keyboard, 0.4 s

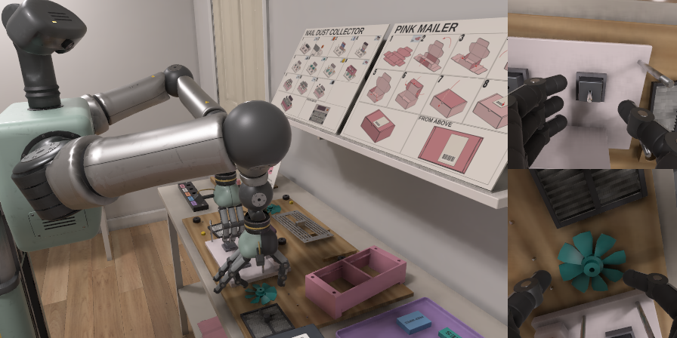R -9 566 809, 0 100 1, -99 0 -12, 70, tips 0 -51 145, 23 102 129, 0 36 138, -23 103 129. L -95 533 1020, -1 100 -3, -37 2 93, 54, tips 0 35 145, 23 -33 146, 0 -37 147, -23 -33 146. Base. Camera 614, -1 32 95, 100 4 0

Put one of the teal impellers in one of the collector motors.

R> x27 thumb 0 11 -13 middle 0 -10 -2 L> a13 r37 w41 i1 e18 l3 z22 thumb 0 6 0 index 0 -7 0 middle 0 -4 0 ring 0 -7 0
